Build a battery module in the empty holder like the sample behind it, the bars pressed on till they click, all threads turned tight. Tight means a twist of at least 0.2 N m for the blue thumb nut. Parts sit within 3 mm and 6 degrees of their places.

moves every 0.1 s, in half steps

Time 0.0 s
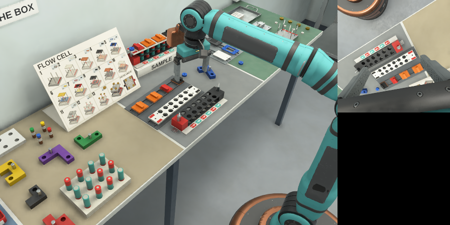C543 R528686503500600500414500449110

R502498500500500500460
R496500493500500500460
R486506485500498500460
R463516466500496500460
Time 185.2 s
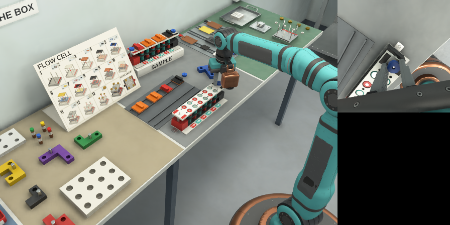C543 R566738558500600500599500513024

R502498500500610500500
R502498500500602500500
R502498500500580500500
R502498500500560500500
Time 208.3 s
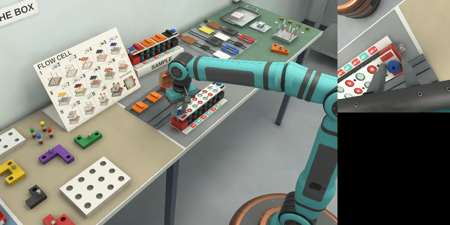C543 R520737506501600500411501454033

R502498500500358500500
R502498500500358500500
R504496499500360500500
R504496499498360500500
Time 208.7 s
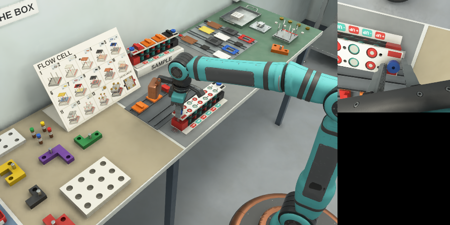C543 R520737506501600500481501402033

R502496500498358500500
R502498500498358500500
R502498500500358500500
R502498500500358500500
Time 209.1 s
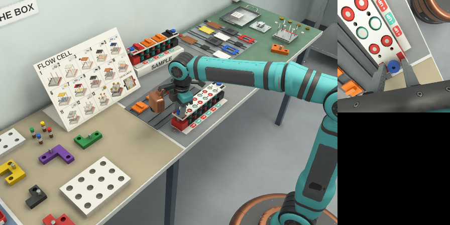C543 R520737506500600500557500418033

R502498500500358500500
R502498500500358500500
R504498499500358500500
R504496499500358500500
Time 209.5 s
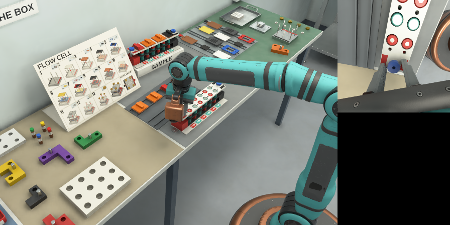C543 R520737506500600501599500484033

R502496500500362498500
R502498500500378498500
R502498500500400498500
R502498500500428500500
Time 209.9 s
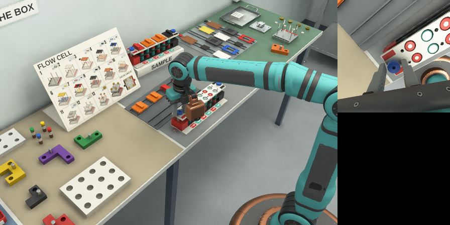C543 R520737506500600500585500552033

R502496500500452500500
R502498500500474500500
hold
hold
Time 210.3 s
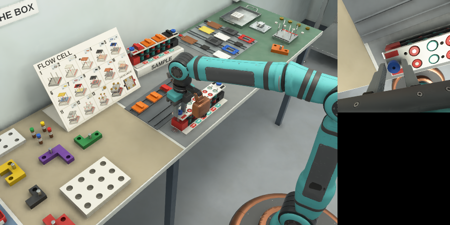C543 R520737506500600500572500569033

hold
hold
R504496499500504500485
R504496499500512500500
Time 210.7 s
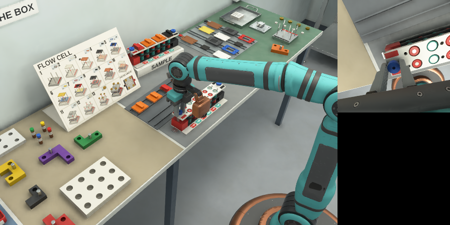C543 R520737506500600500572500569025

R502496500500532500500
R502496500500556500500
R502496500500590500492
R502496500500616502500
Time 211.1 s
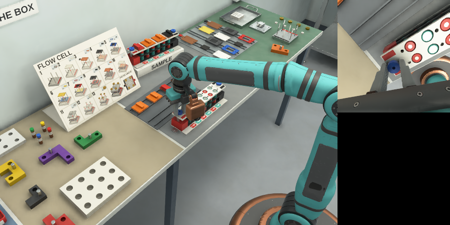C543 R520737506501600500588499547024

R502496500500632502500
R502496500500638500500
R502496500500640500500
R501496498500642502500
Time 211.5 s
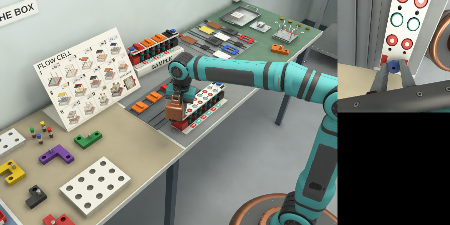C543 R520737506501600500597499474024

R502496500502642500500
R502496500502642500500
R502496500502642500500
R502496500500642502500
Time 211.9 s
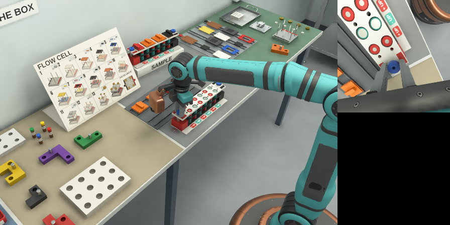C543 R520737506501600500540500408024

R502496500500642502500
R502496500502642501500
R502496500502642500500
R502496500502642500500
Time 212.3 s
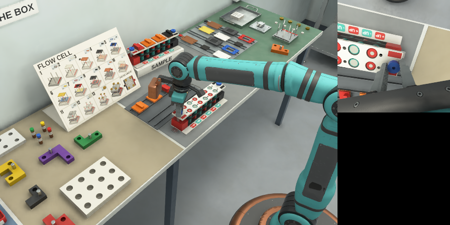C543 R520737506500600499462500408024

R502496500502642500500
R502496500502642500500
R502496500502642500500
R502496500502642500500
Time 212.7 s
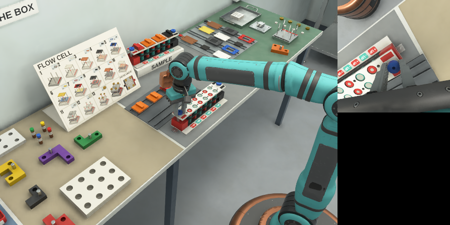C543 R520737506500600499407500463024

R502496500502642500500
R502496500502642500500
R502496500502640500500
R502496500500640498500
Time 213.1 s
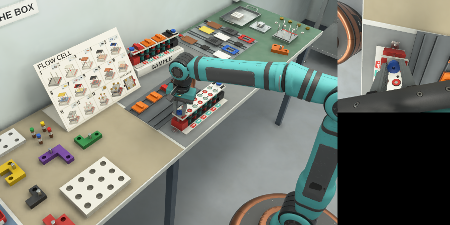C543 R520737506500600500405500532024

R502496500500642500500
R502496500500642500500
R502496500500642500500
R502496500500638500500
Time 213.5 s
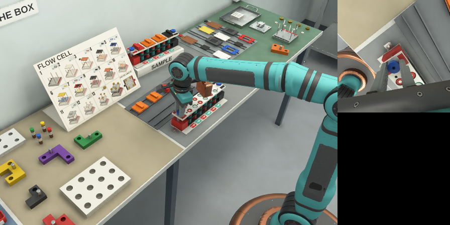C543 R520737506500600500465500594024

R502496500500622500500
R502496500500600500500
R502496500500572500500
R502496500500548500500
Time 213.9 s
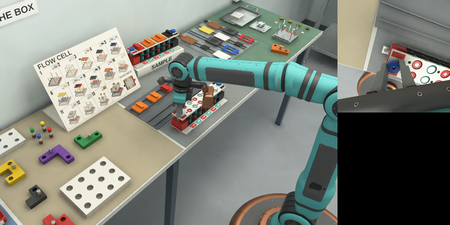C543 R520737506500600500519500598024

R502496500500528500500
hold
hold
hold
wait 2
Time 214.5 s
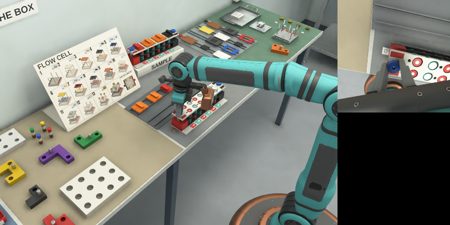C543 R520737506500600500528500596024

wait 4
R504494499500496500510
R504494499500488500508
R504496499500468500500
R502498500500442500500
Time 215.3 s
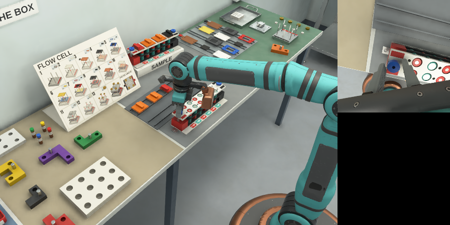C543 R520737506500600500524500597034

R502498500500410500500
R502498500500386500500
R502498500500368500500
R502498500500362500500
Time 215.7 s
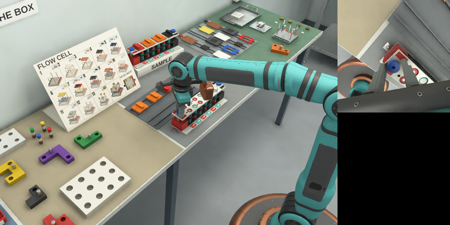C543 R520737506500600500466500594032

R502498500500358500500
R504496499500358502500
R504496499500358502500
R504496499500358502500
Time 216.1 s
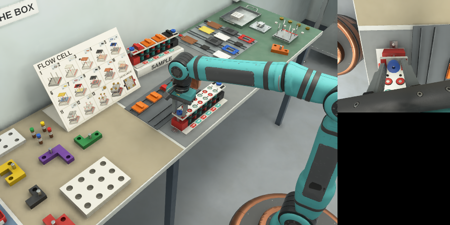C543 R520737507500600500409500541032

R502498500500358500500
R502498500500358500500
R502498500500358500500
R502498500500360500500
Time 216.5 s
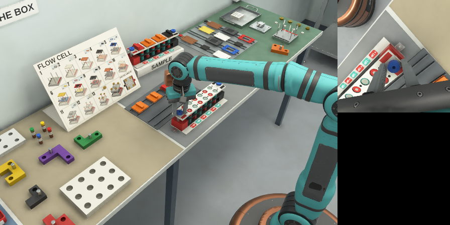C543 R520737507501600500404501472032

R502498500500360500500
R502498500500358500500
R502496500498358500500
R504496499498358500500
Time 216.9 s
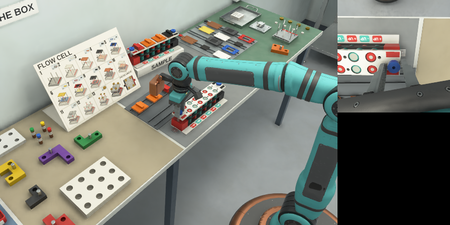C543 R520737507501600500462501408032

R504496499498358500500
R504498499500358500500
R502498500500358500500
R502498500500358500500
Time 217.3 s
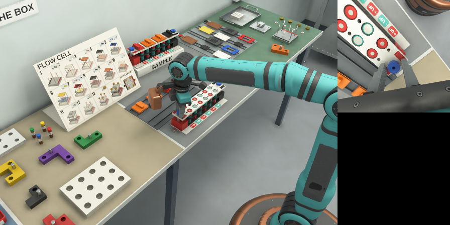C543 R520737506501600501540500408032

R502498500498358500500
R502498500498358500500
R502498500498360500500
R502496500500360500500
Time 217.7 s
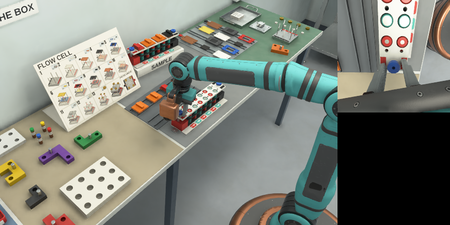C543 R520737506500600500593500464032

R502496500500358500500
R502496500500362500500
R502498500500378500500
R502498500500400500500
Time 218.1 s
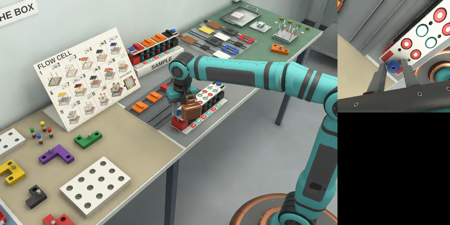C543 R520737507500600500592500540032

R502498500500428500500
R502498500500452500500
R502498500500474500500
hold
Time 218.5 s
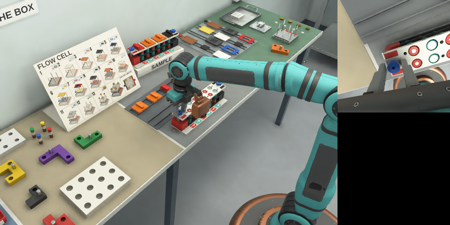C543 R520737507500600500574500567032

hold
hold
hold
R503496497500504500485
R503496497500512500500
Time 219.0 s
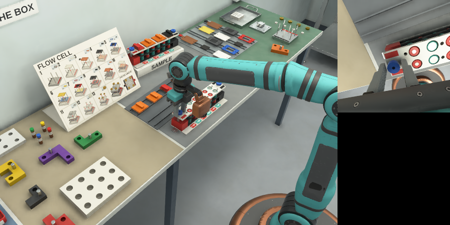C543 R520737507500600500572500569025

R504496499502532500500
R504496499500556500500
R504496499500588500492
R504498499500616500500
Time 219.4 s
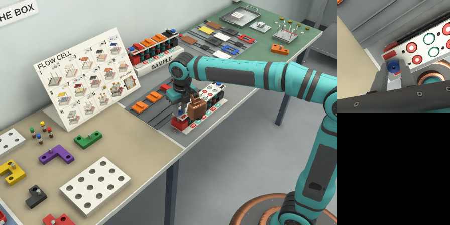C543 R520737507500600500588500548024

R504498499500632500500
R504498499500640500500
R504498499500642500500
R504498499500644500500
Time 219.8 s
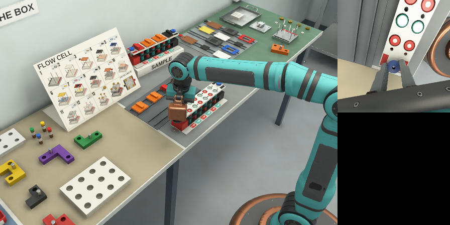C543 R520737507500600500599500485024

R504498499500644500500
R502498500500644500500
R502498500500642500500
R502498500500642500500
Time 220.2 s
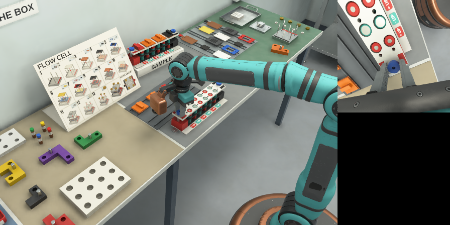C543 R520737506500600500557500418024

R502498500500642500500
R502498500500642500500
R502498500500642500500
R502498500500642500500
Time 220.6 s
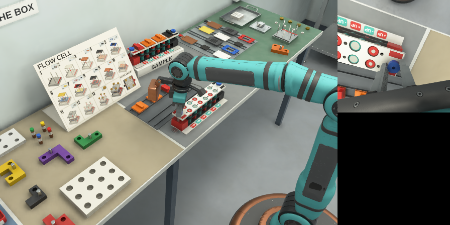C543 R520737506500600500471500404024

R502498500500642500500
R502498500502642500500
R502498500502642500500
R502498500502642500500
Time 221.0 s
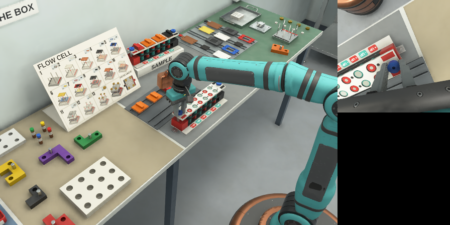C543 R520737506500600500411500454024

R502498500502642500500
R502498500502642500500
R502498500502642500500
R504496499500642500500
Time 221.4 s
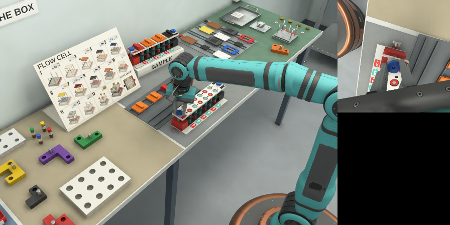C543 R520737506500600500405500532024

R504496499500642500500
R504498499500642500500
R504498499500642500500
R504498499500638500500
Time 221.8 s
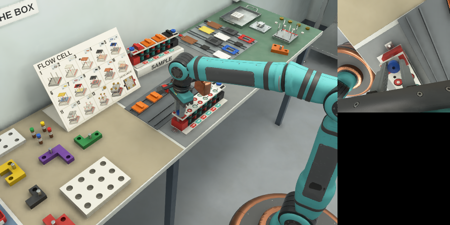C543 R520737506500600500457500590024

R504498499500622500500
R504496499500600500500
R504496499500572500500
R504496499500548500500
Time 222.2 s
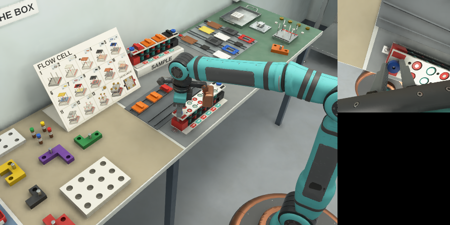C543 R520737506500600500516500599024

R504496499500526500500
R504496499500512500500
hold
hold
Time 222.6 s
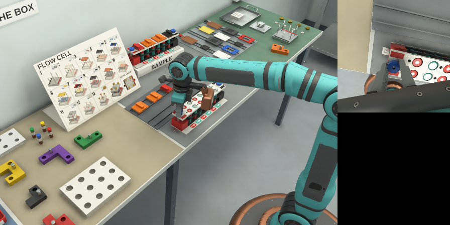C543 R520737506500600500528500596024

hold
R504496499500496500510
R504496499500488500508
R504498499500466500500
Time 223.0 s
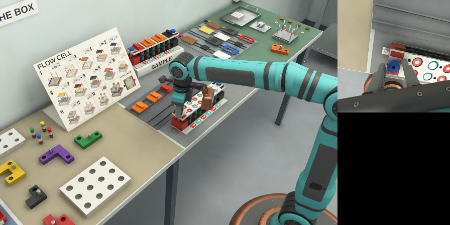C543 R520737506500600500526500596032

R502498500500442500500
R502498500500410500500
R502498500500386500500
R502498500500368500500
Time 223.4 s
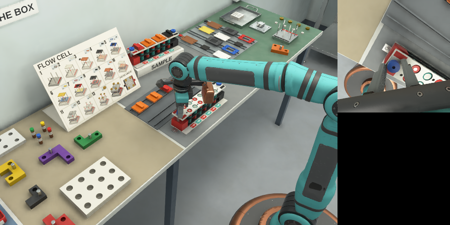C543 R520737506500600500493500600032

R502498500500362500500
R502496500500358500500
R502496500500358500500
R502498500500358500500
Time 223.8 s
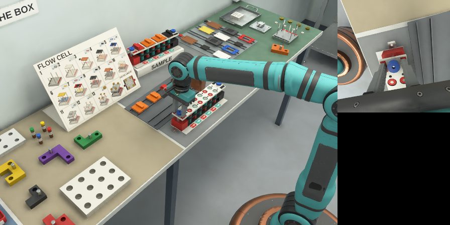C543 R520737507501600500419501558032

R502498500500358502500
R504498499500358502500
R504496499500358502500
R504496499500358500500
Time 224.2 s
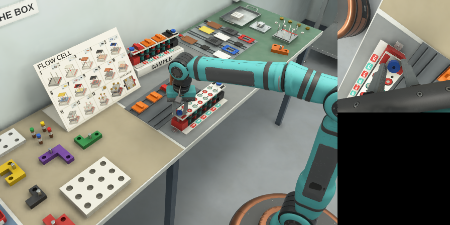C543 R520737507500600500402500482032

R502498500500360500500
R502498500500360500500
R502498500500358500500
R502496500498358500500
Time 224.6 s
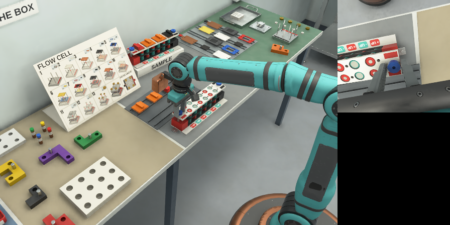C543 R520737507501600500444501417032

R502498500498358500500
R502498500498358500500
R504498499500358500500
R504496499500358500500
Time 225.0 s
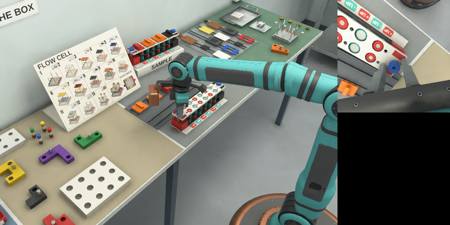C543 R520737507500600500510500401032

R502496500500358500500
R502498500498358500500
R502498500498358500500
R502498500500358500500
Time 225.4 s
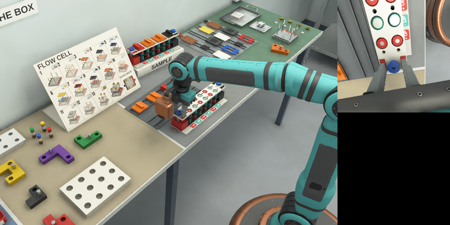C543 R520737506500600500585500447032

R502498500500360500500
R502498500500360500500
R502498500500362498500
R502496500500378500500
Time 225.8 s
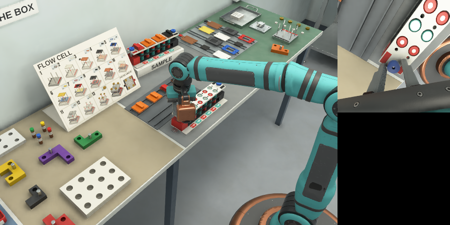C543 R520737507500600500597500523032

R501496498500400500500
R501496498500428500500
R504498499500452500500
R502498500500474500500
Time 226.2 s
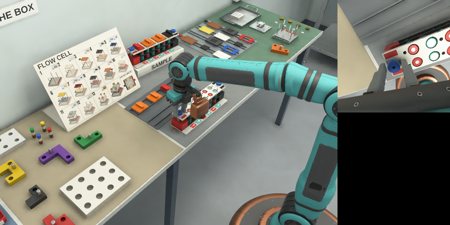C543 R520737506500600500576500565032

R504498499500488500500
hold
hold
hold
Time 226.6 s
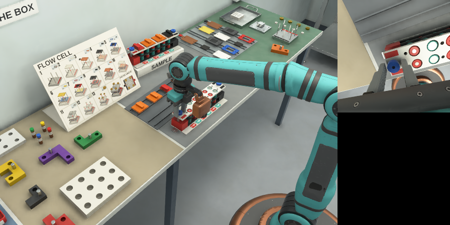C543 R520737506500600500572500569032

R502498500500504500481
R502498500500512500500
R502498500500532500500
R502498500500556500500
